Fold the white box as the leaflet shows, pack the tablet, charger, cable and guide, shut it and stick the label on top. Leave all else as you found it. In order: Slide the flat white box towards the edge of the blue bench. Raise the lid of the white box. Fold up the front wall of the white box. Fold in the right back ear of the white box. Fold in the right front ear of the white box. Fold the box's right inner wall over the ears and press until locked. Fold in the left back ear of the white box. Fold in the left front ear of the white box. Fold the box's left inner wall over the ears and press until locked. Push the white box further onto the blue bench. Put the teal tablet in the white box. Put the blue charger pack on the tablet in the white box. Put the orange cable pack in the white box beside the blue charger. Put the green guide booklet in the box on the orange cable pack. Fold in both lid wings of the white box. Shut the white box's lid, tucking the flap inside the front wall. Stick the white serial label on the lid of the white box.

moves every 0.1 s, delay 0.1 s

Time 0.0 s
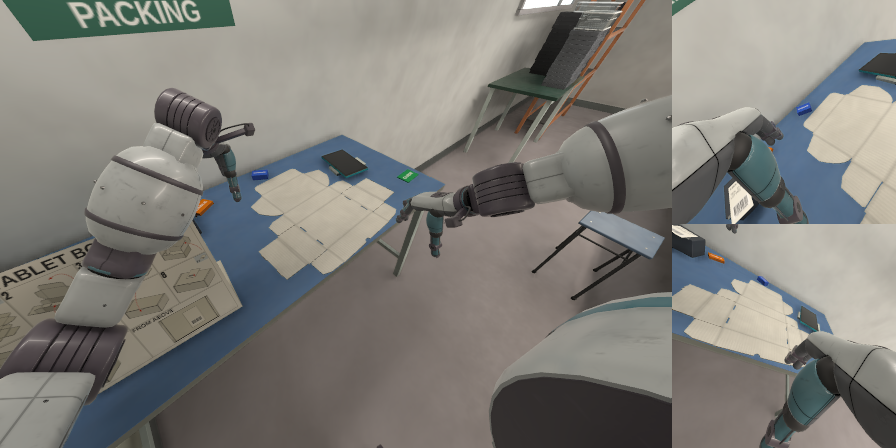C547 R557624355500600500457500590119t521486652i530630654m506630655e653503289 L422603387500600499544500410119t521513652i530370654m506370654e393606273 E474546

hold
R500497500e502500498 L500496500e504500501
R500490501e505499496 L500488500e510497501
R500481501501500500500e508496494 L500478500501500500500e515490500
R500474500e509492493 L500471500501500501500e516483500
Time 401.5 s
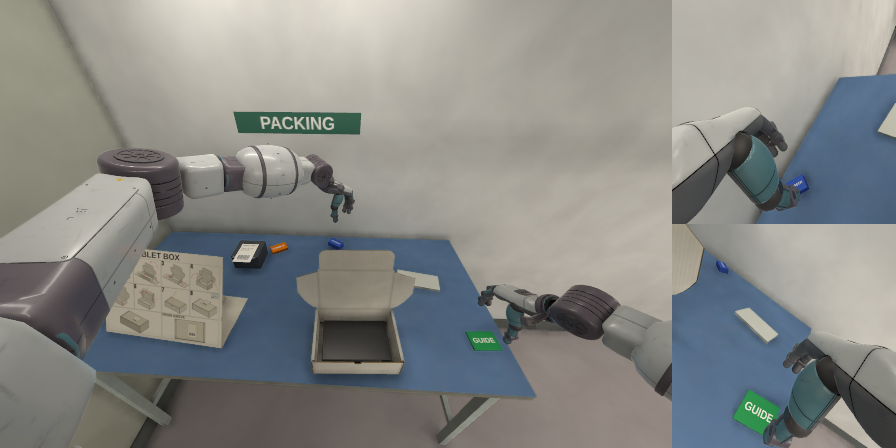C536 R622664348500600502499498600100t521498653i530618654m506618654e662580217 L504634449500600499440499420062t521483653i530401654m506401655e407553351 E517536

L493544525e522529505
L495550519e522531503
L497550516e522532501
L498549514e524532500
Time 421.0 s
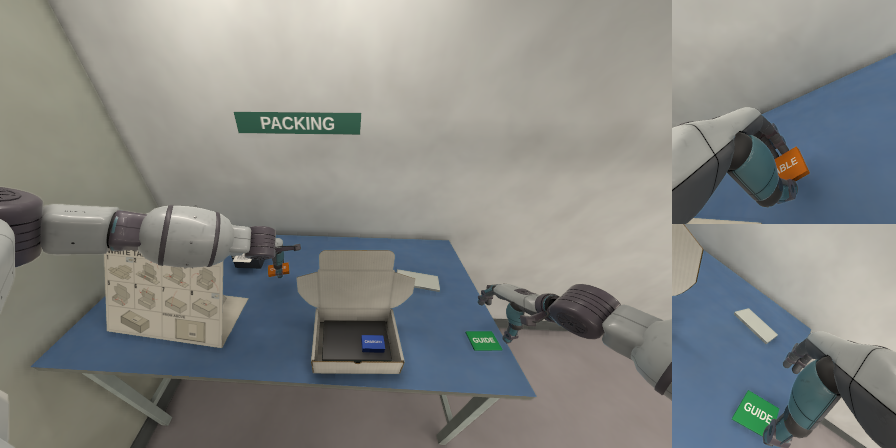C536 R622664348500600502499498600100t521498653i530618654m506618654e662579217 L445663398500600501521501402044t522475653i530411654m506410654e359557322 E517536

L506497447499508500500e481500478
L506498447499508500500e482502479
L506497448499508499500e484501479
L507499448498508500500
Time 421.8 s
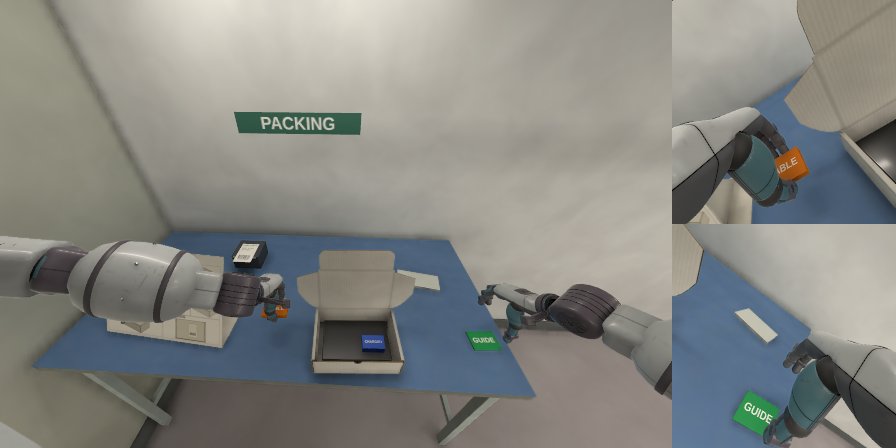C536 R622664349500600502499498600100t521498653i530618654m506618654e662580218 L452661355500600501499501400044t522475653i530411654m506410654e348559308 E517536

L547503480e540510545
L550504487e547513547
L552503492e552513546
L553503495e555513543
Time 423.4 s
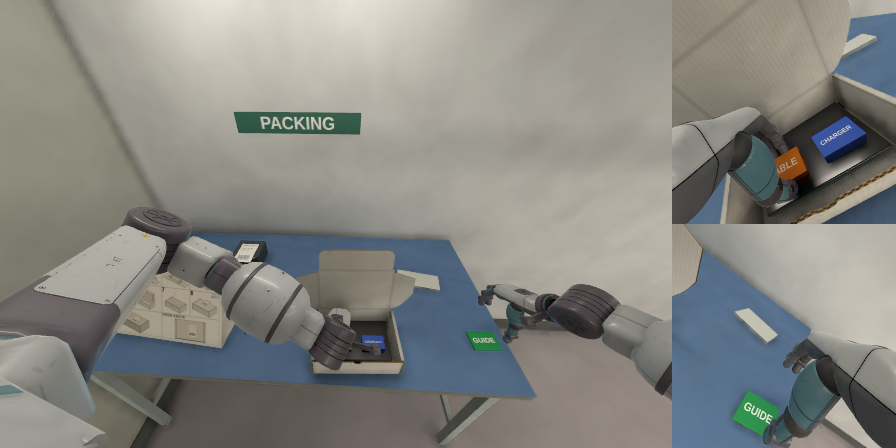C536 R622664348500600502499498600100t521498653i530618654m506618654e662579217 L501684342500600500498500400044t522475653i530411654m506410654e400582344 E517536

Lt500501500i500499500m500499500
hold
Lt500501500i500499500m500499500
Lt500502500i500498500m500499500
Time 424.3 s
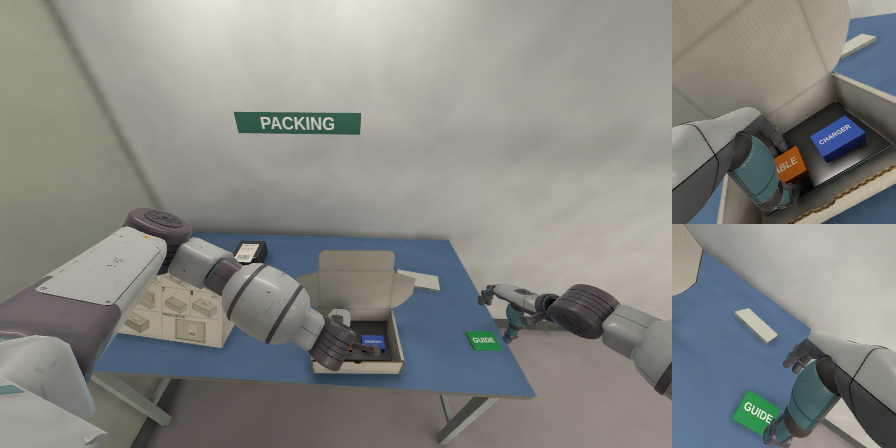C536 R622664348500600502499498600100t521498653i530618654m506618654e662580218 L501684342500600500498500400061t521483653i530402654m506401654e400583345 E517536

L500474501t500498500i500502500m500501500e495485502
L498465501m500503500e492478502
L494459500i500503500e487475500
L484464500t500499500e477477494
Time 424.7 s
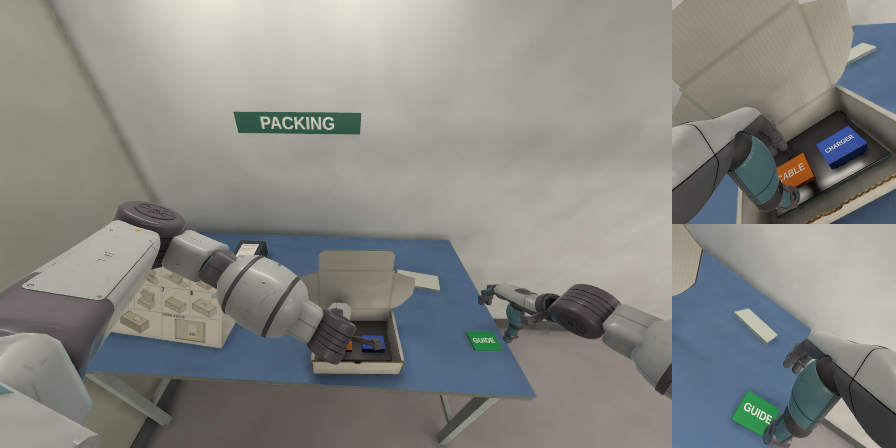C536 R622664348500600502499498600100t521498653i530618654m506618654e662579217 L501675342500600500498500400063t521484653i530400654m506400654e398577345 E517536

L471475501m500501500e465480486
L459486503e454483478
L451494503e447485470
L447498502e444487463
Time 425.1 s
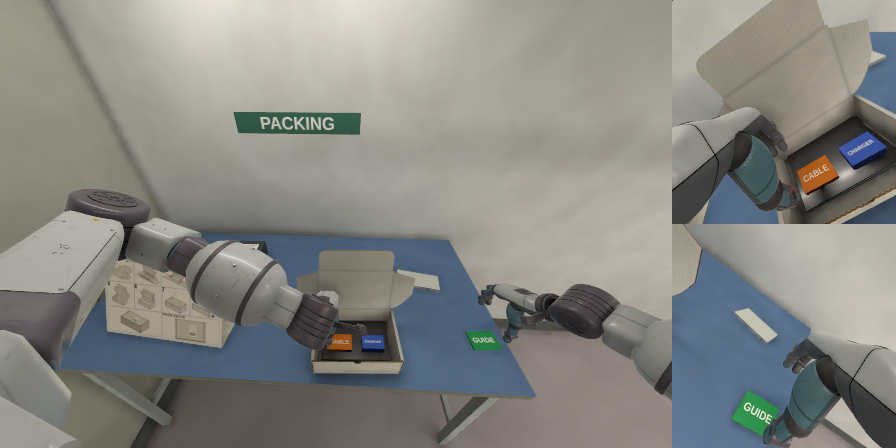C536 R622664348500600502499498600100t521498653i530618654m506618654e662579217 L490663343500600500498500400061t521483653i530401654m506401654e384568339 E517536

L447497503e444486457
L448497505501501500500e446487453
L450496510502502500500e450488449
L456497513503503500500e458491452
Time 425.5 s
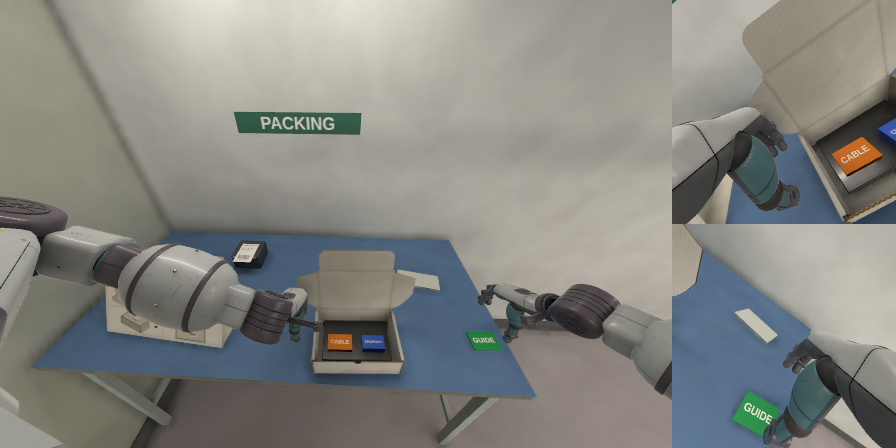C536 R622664349500600502499498600100t521498653i530618654m506618654e662579217 L467662345500600501497501400061t521483653i530401654m506401654e360563322 E517536

L466496515505504500500e469492461
L478499511504504500500
L490498508
L497499504501501500500
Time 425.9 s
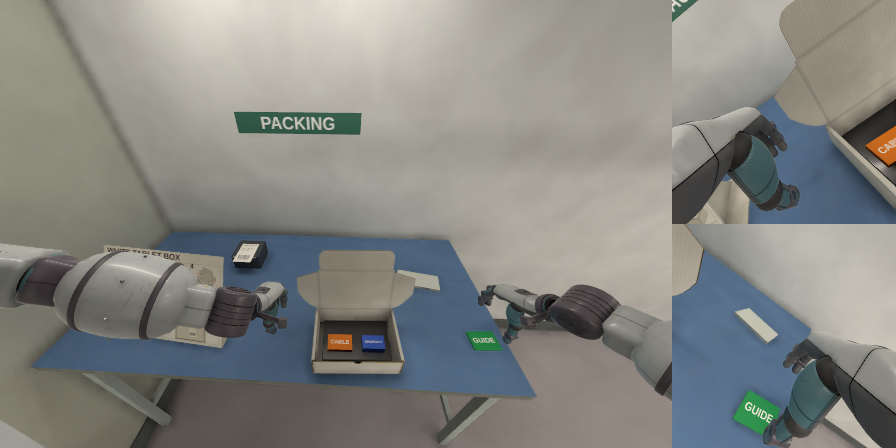C536 R622664348500600502499498600100t521498653i530618654m506618654e662580217 L452660350500600506492506401061t521483653i530401654m506401654e346559305 E517536

L500501501
hold
hold
hold
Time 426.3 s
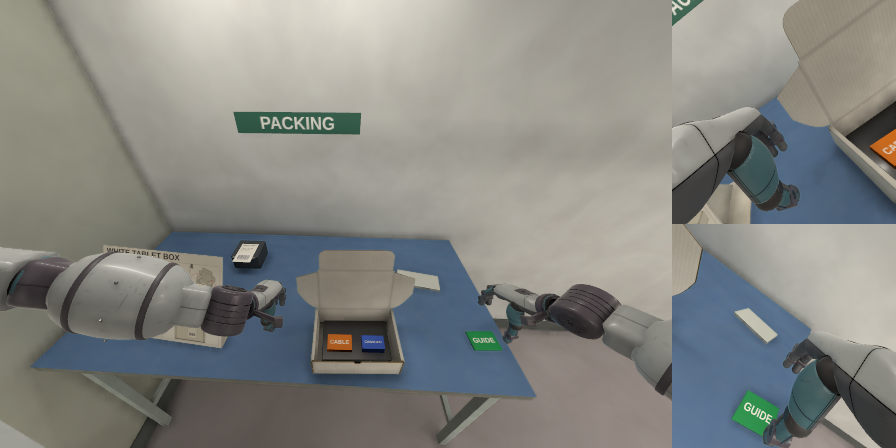C536 R622664348500600502499498600100t521498653i530618654m506618654e662579217 L451660351501600507491507401061t521483653i530401654m506401654e345559303 E517536

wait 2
Rt500499500i499502500m500493499
Rt500495500i496506500m500467490
Rt500491500i493508500m501444464
Rt500491499i493508499m502449446
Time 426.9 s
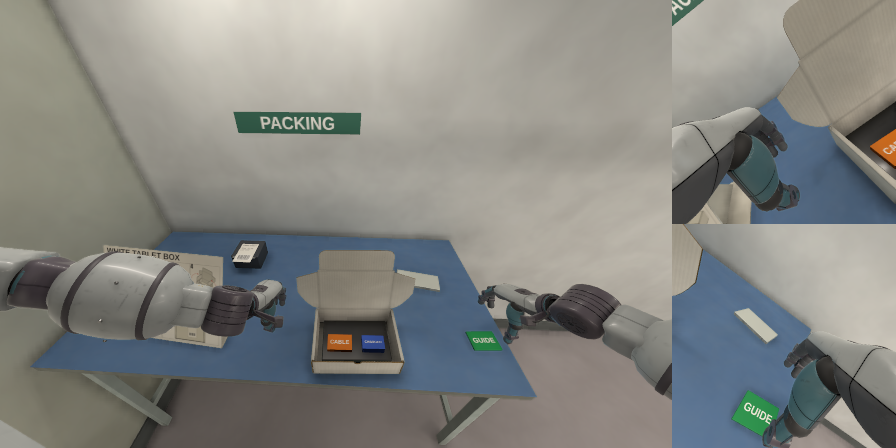C536 R622664348500600502499498600094t521494653i527623654m506594648e662579217 L451660351501600507491507401061t521483653i530401654m506401654e345559304 E517536

Rt501494499m502473453
Ri498502499
Rm501499492
hold
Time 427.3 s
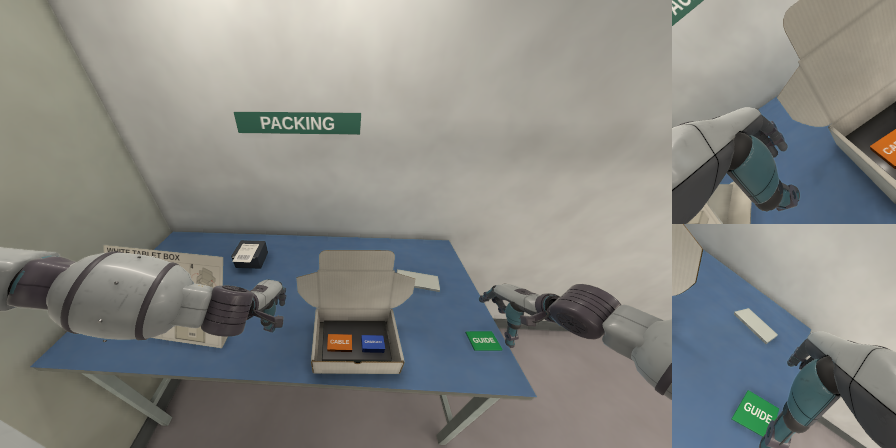C536 R622664348500600502499498600084t522486652i522627654m509555595e662579217 L452660351501600507491507401061t521483653i530401654m506401654e345559304 E517536

Ri500503499m500500499
Rt500501501i500498501
R500502500t500505501i500494501
R500504500t500508501i500491501
R499507499t500511501i500490500
R499510499t500511501i500491500
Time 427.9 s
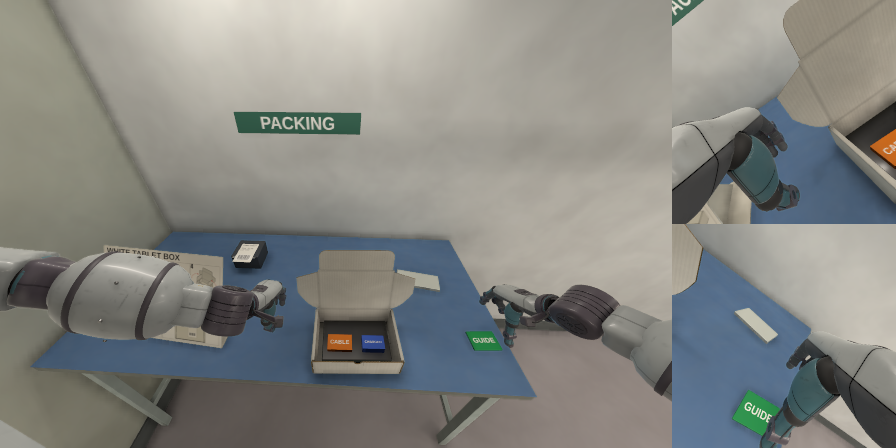C536 R622665348500600502499498600077t522490653i522620655m509555593e662580217 L452660351501600507491507401061t521483653i530401654m506401654e345559304 E517536

R500512498t500507499i500490500
R500513498t499505499i499490500
R500513498t499507500i499496500
R499512498t500509500i500497499
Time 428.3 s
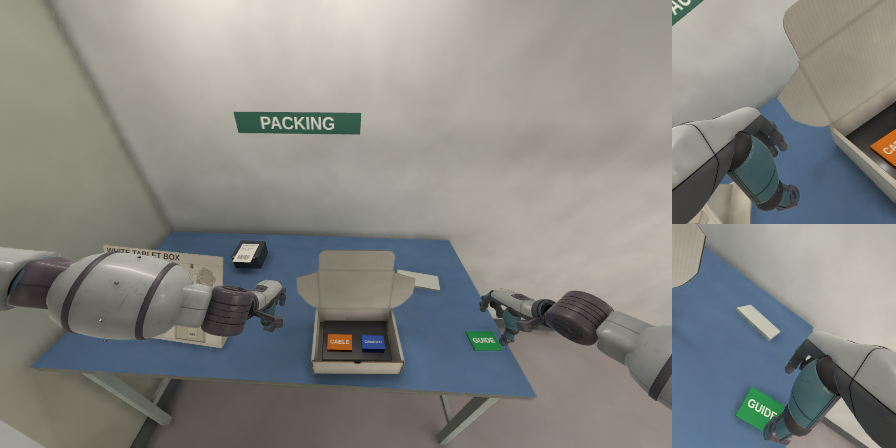C536 R622670348500600502499498600058t522502653i522607655m509555593e661582218 L452660351501600507491507401061t521483653i530401654m506401654e345559304 E517536

R499512499t500502500i500497500m500500499
R499513499t501512500i502485499m500500497
R499513498t500500499i500500499m499500500
R500512498t500502500i500504500m500500501
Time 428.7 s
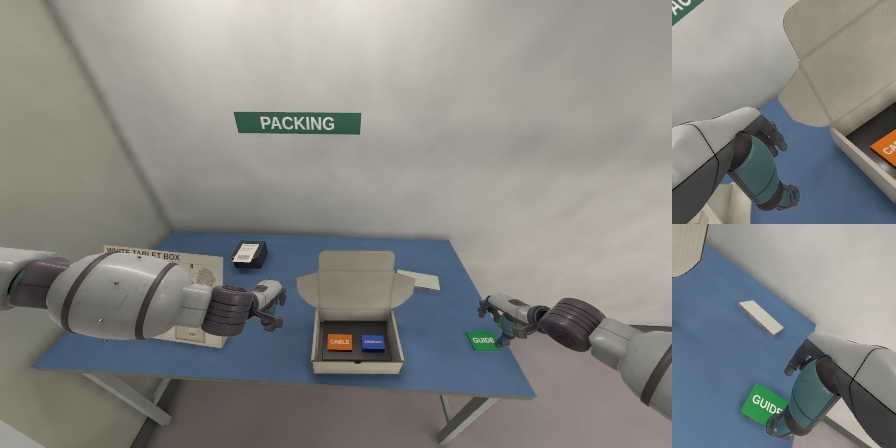C536 R621675347500600502499498600047t522510654i522600655m509555592e661584218 L452660351501600507491507401061t521483653i530401654m506401654e345559304 E517536

R500510499500501500500t500498499
R499509499
hold
R500502500
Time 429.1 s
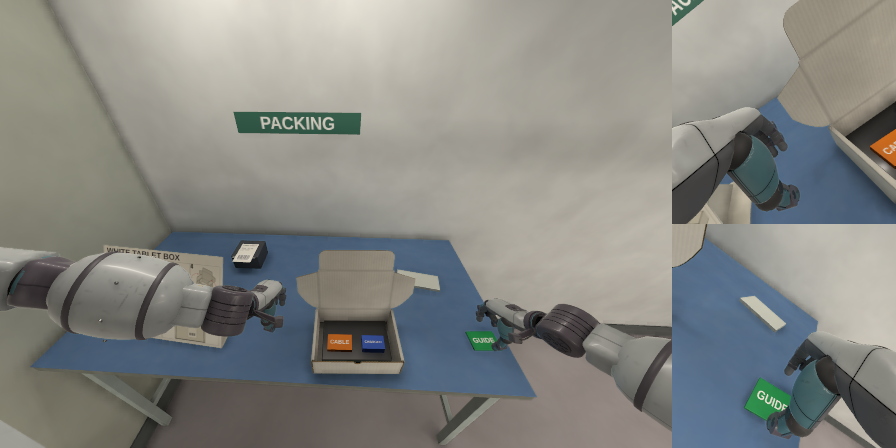C536 R621680346500600502500498600047t522512653i522604655m509555593e660586218 L451660351501600507491507401061t521483653i530401654m506401654e345559304 E517536

hold
hold
hold
R501505499
R502510499
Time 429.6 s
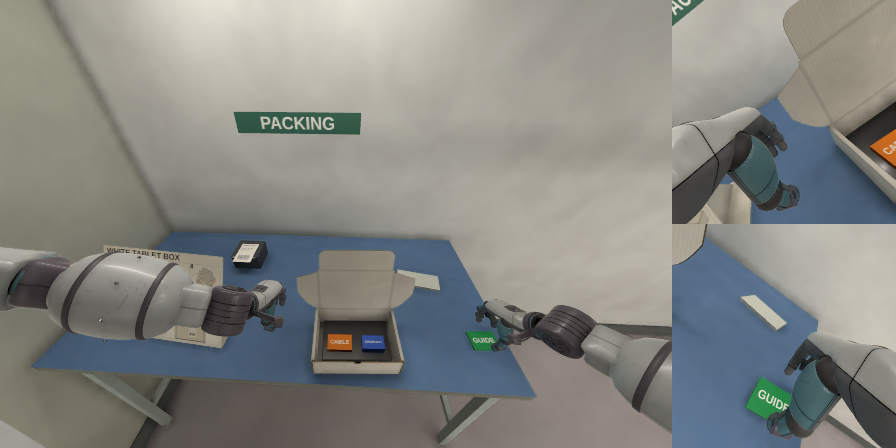C536 R621681346500600502500498600047t522512653i522604655m509555593e660586218 L452660351501600507491507401061t521483653i530401654m506401654e345559304 E517536

R503516499
R503518499
R502516499
R501511500
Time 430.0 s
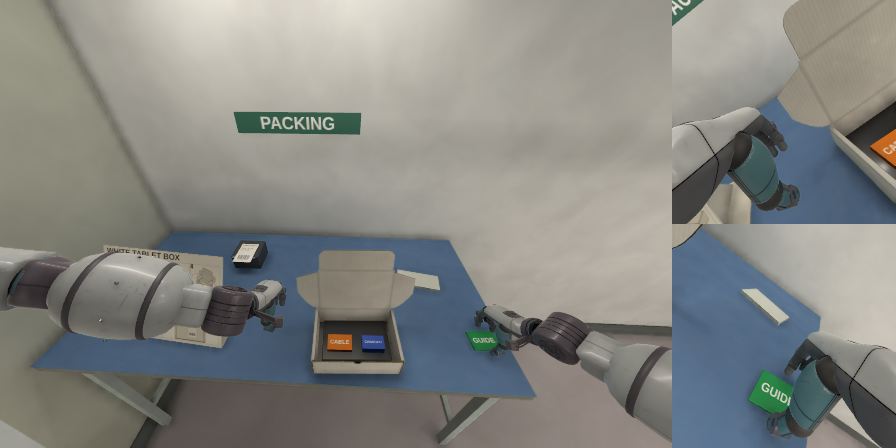C536 R622687346500600501500499600047t522512653i522604655m509555593e659589219 L451660351500600507491507401061t521483653i530401654m506401654e345559304 E517536

R501506500e500500502
R500505499e500499502
hold
hold
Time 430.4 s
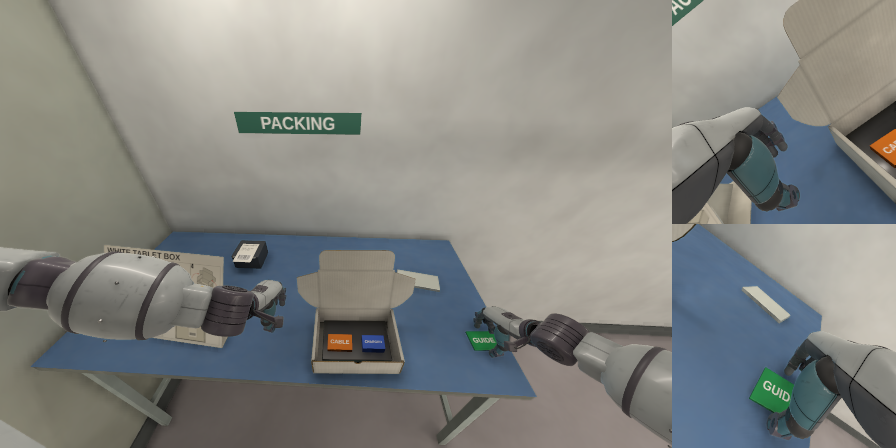C536 R622689346500600501500499600047t522511652i522604655m509555593e659589220 L452660351501600507491507401061t521483653i530401654m506401654e345559304 E517536

Rt500501501
hold
Rt500502500i500499497
Rt500505494i500495492
Rt500505492i500496492
Ri501496492
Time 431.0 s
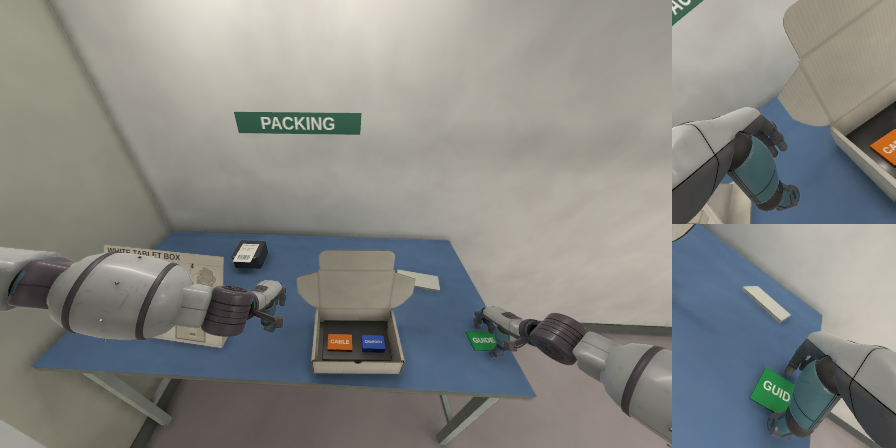C536 R622689346500600500500500600046t521512652i522601651m509555593e659589220 L452660351501600507491507401061t521483653i530401654m506401654e345559304 E517536

Rt501503494i501498494
Rt501503498i500499500
Rt501508497i500495500m500500498
R500502500t500501499i500499499m500499500
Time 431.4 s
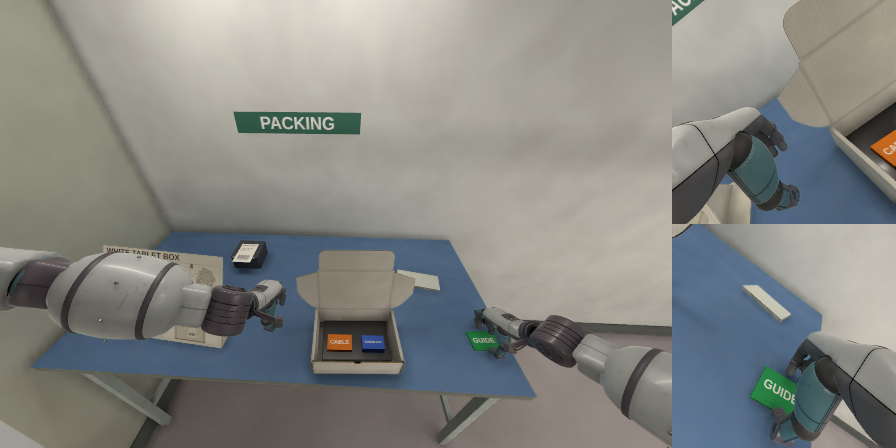C536 R622690346500600501500499600037t522518643i523597643m509555593e659590220 L451660351501600507491507401061t521483653i530401654m506401654e345559303 E517536

R500504500t500503499i501496498m500500499
R500506500t500506499i501494498m500500496
R500507500t501508499i501492498m500499496
R500508500t501497499i500505500m500500502
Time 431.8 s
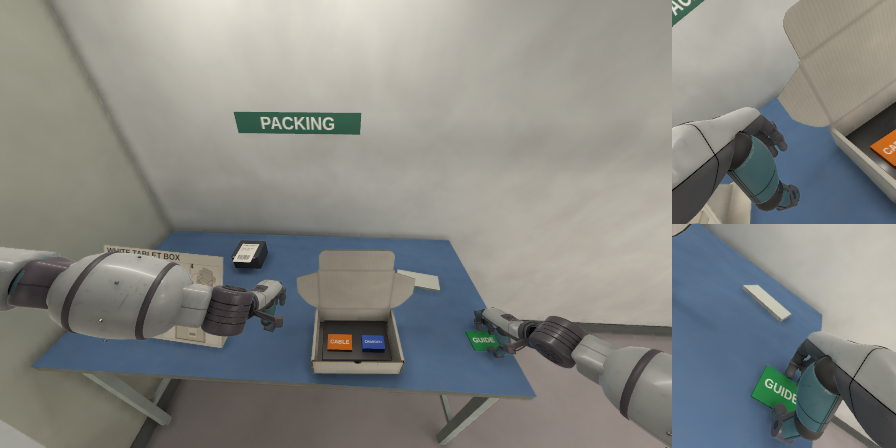C536 R622691346500600502500498600030t523522642i524592642m509555591e659590220 L452660351501600507491507401061t521483653i530401654m506401654e345559304 E517536

Rt501497498i500506499
R500508500
Ri499502500
hold
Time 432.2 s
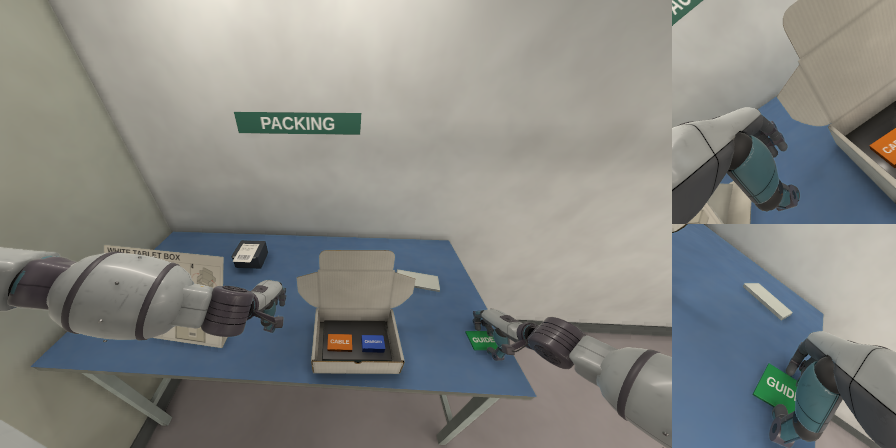C536 R622692346500600501500499600035t523520639i524597641m509554592e658591220 L452660351501600507491507401061t521483653i530401654m506401654e345559304 E517536

hold
Rt500501499i501496494
Rt500503500i500498500
Rt501505500i501496501m500500497
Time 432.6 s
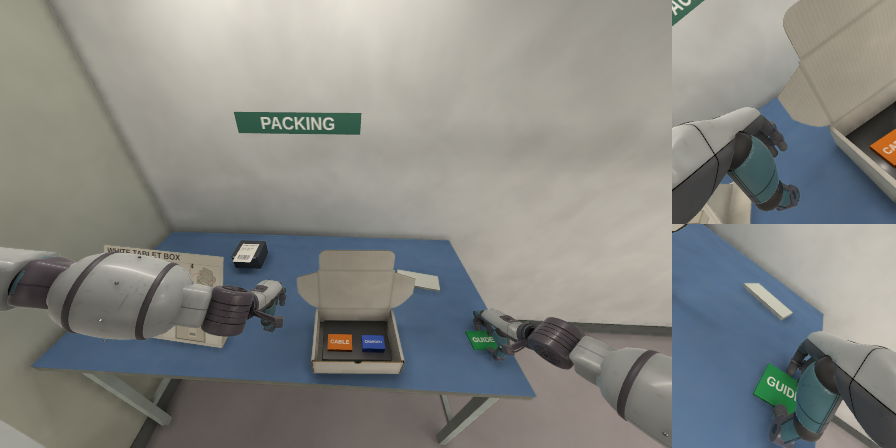C536 R622692346500600501500499600034t523520638i524594638m509554593e658591220 L452660351501600507491507401061t521483653i530401654m506401654e345559304 E517536

Rt501505500m500499496
R501502500t501505499i500497500
Rm500500496
R500502500i500497499m500500496
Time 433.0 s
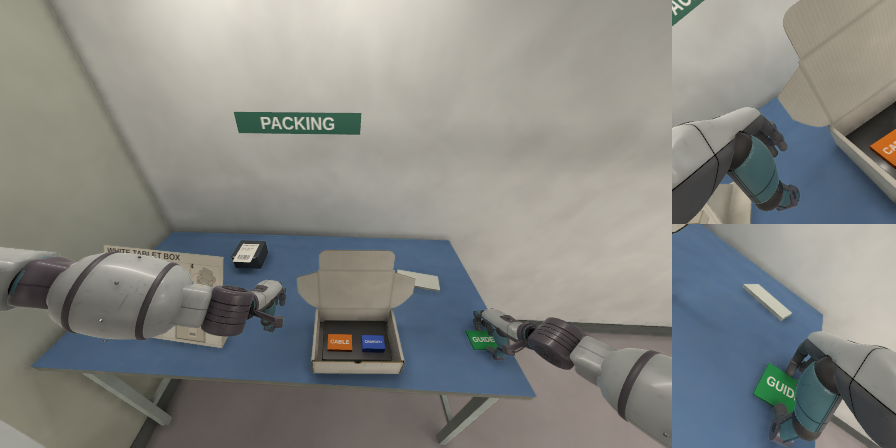C536 R622692346500600502500498600032t523521638i524594640m509554589e658591220 L452660351501600507491507401061t521483653i530401654m506401654e345559304 E517536

hold
R501501500m500500497
hold
Rt500503499m500501498
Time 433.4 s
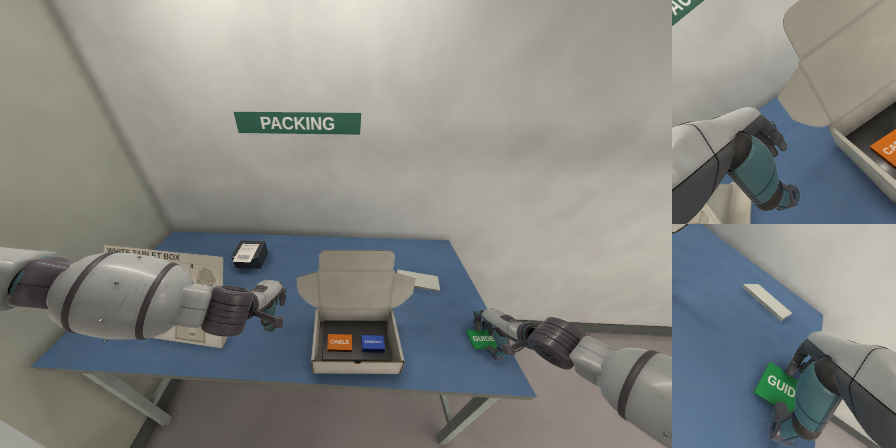C536 R622692346500600502500498600030t524523638i524593640m509554584e658591220 L452660351501600507491507401061t521483653i530401654m506401654e345559304 E517536

R500499499
R500497499m500501499
R500494500t500503499m500500498
R499489500i500498499m500500497
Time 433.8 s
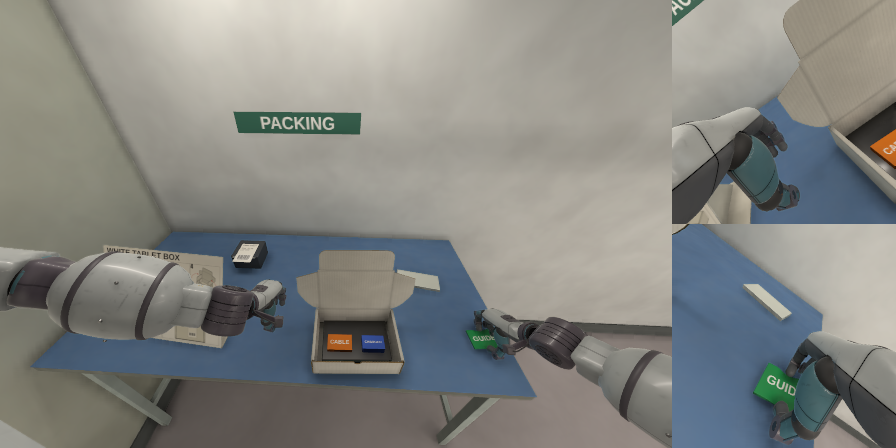C536 R622691346500600502500498600029t523524637i524592640m509555583e658590220 L452660351501600507491507401061t521483653i530401654m506401654e345559304 E517536

R497484500
R496481500t501502499m500501498
R494481500i500498499
R495485500
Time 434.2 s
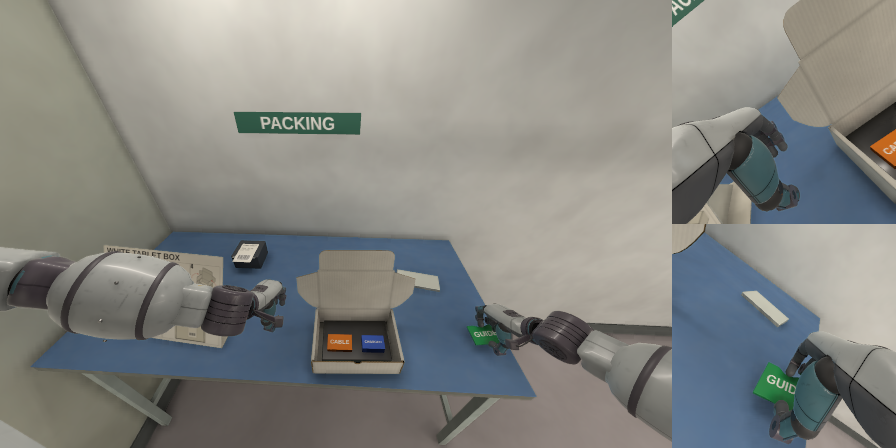C536 R621684346500600502500498600028t524525637i524592639m509556580e659588219 L452660351501600507491507401061t521483653i530401654m506401654e345559304 E517536

R497492500m500500499
R499497500
R500499500
Ri500498499
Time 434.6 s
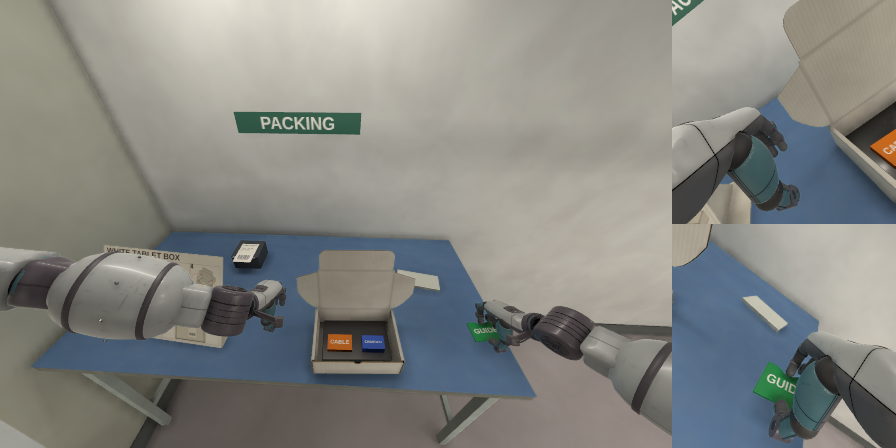C536 R620680346500600502500498600028t524525636i524592639m509556579e660587218 L452660351501600507491507401061t521483653i530401654m506401654e345559304 E517536

hold
hold
R493497499t499502499
R484494498
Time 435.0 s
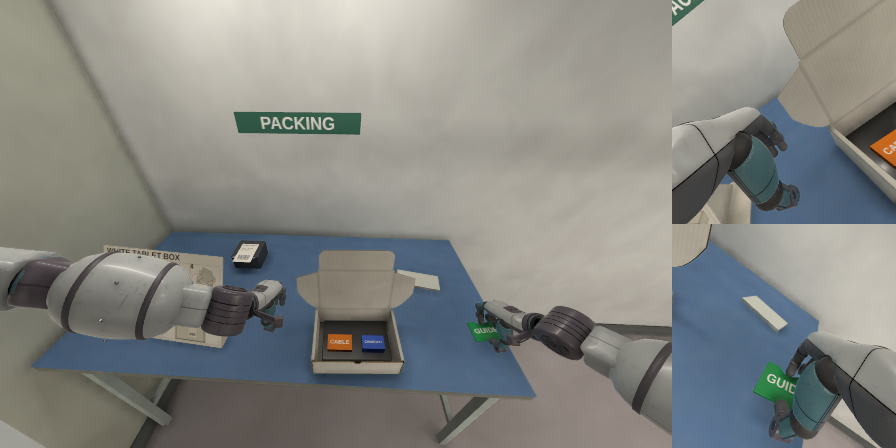C536 R620680346500600502500498600028t524525636i524591638m509556578e660587218 L452660351501600507491507401061t521483653i530401654m506401654e345559304 E517536

R471489496
R460485494e499502505
R453482493500501500500e498503508
R451481493
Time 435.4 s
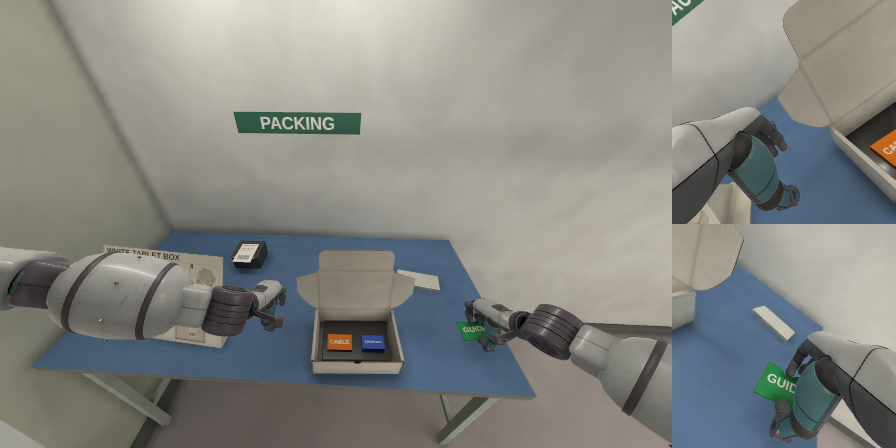C536 R606675344500600502500498600027t524526636i524591638m509556578e659587219 L451660351500600507491507401061t521483653i530401654m506401654e345559304 E517536

R451481493
R451482493t500501499
R450485494
R449489496e489515525
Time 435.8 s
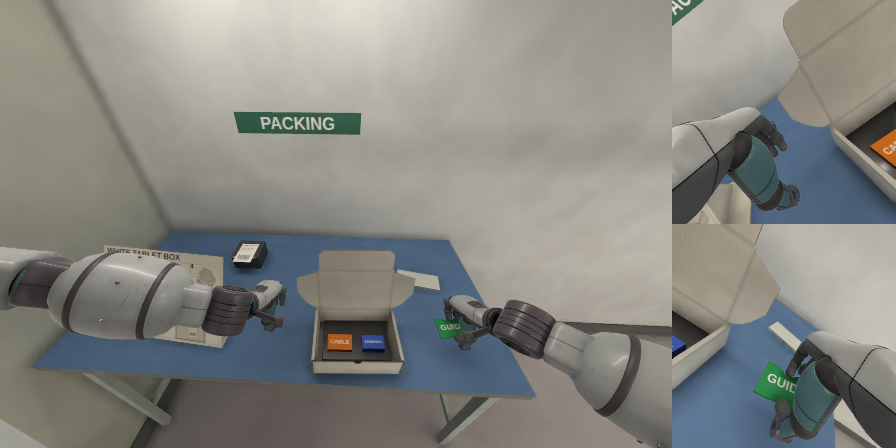C536 R585667341500600502501498600028t523525636i524591638m509556578e657591224 L452660351500600507491507401061t521483653i530401654m506401654e345559304 E517536

R448494499e486517530
R448497501i500498499e482521533
R447500500e479525534
R447500501e476525535
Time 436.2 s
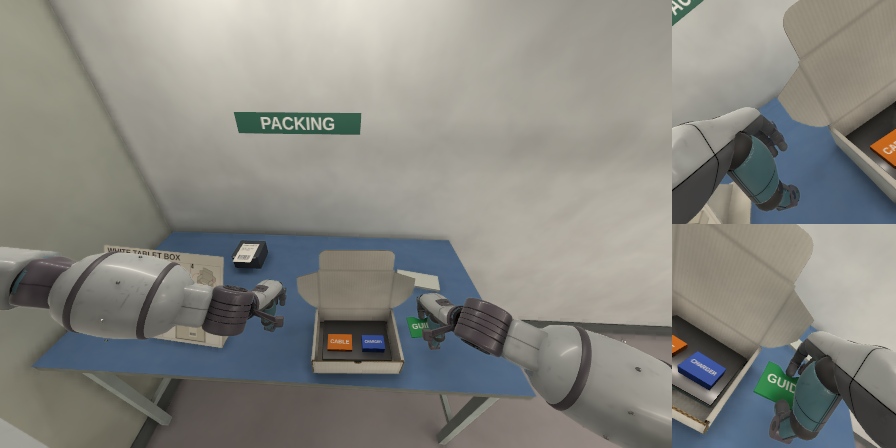C536 R562664341500600502501498600028t524525635i524591638m509556578e652599236 L452661351500600507491507401061t521483653i530401654m506401654e345559304 E517536

R447500501e473524536
R447500501t501502499e470523536
R447501501e467524535
R447500501i500499499e465522535
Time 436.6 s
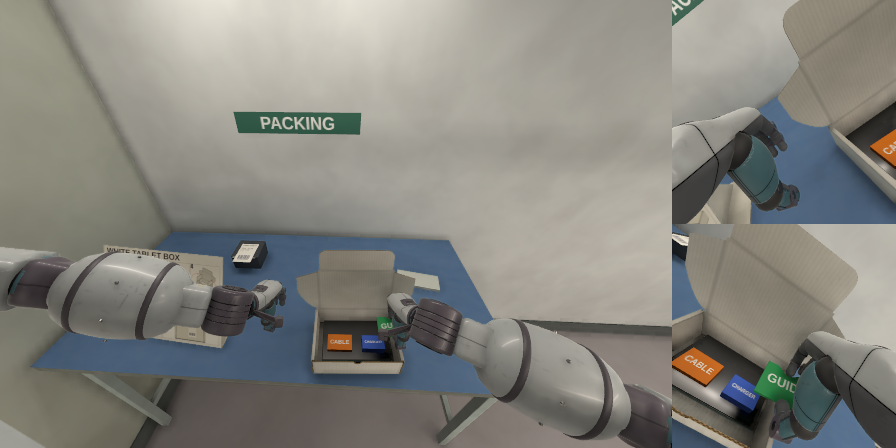C536 R539664341500600502501498600027t524525635i524591638m509556578e640610252 L451660351500600507491507401061t521483653i530401654m506401654e345559304 E517536

R447500501e463521534
R447500501t500503498i501498496e460520533
R448501501t500502498m500500502e459519530
R452504501t500501499i501499498m500499503e461517526
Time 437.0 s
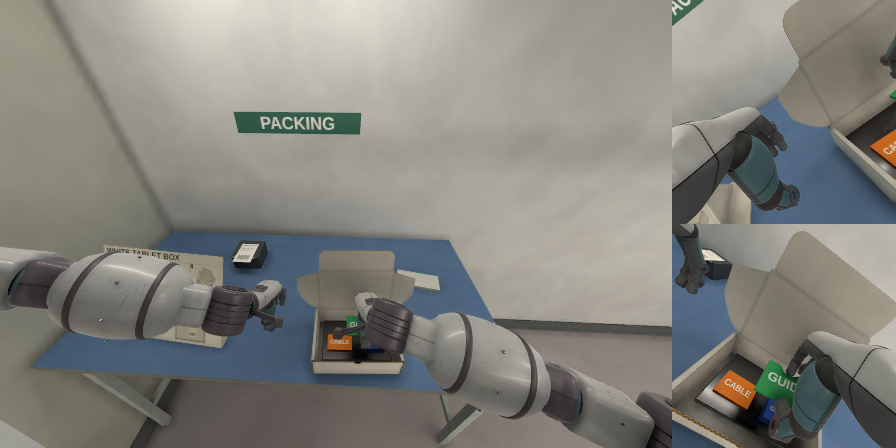C536 R516664342500600502501498600026t524527634i525590635m509556578e625619266 L452660351500600507491507401061t521483653i530401654m506401654e345559304 E517536

R463512500m500499505e469515517
R476521500t500499500i500501500m500499505e479514506
R489529501m500500505e489513497
R497534500m500500504e495512491
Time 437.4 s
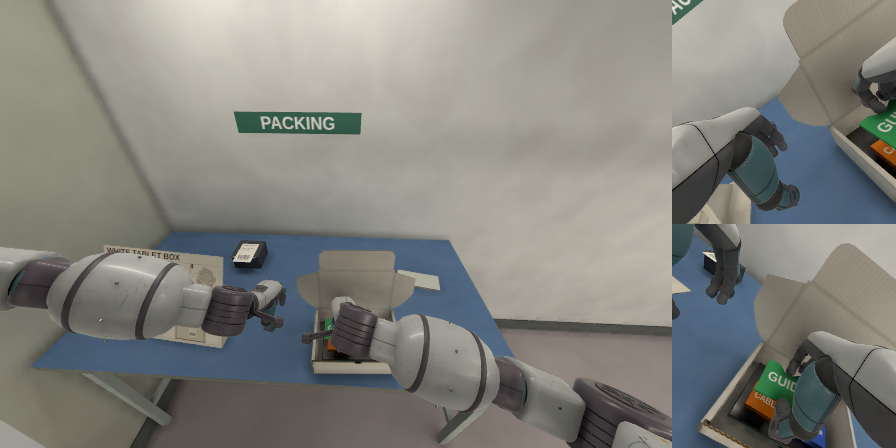C536 R502671343501600502501498600027t525526634i525592635m509554584e611626274 L452660351501600507491507401061t521483653i530401654m506401654e345559304 E517536

R500533499m500500504e498510489
R501525500e499507491
R500518500m500500502e499505494
R500513500e500504496
